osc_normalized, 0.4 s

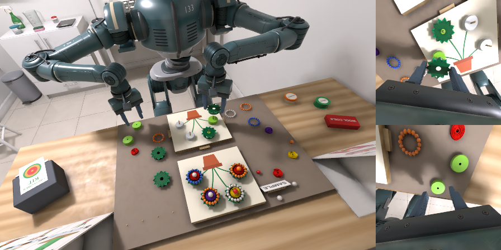R 316 -245 65, 0 0 -100, 42 -91 0, 52. L 395 72 105, 0 0 -100, -59 -81 0, 56. Base. Camera 875 -102 568, -67 9 -74, 23 97 -9

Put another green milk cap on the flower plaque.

[0.000, 0.007, -0.148, 0.000, 0.000, 0.000, 0.06, 0.026, -0.018, -0.220, 0.000, 0.000, 0.000, -0.01, 0.000, 0.000, 0.000]
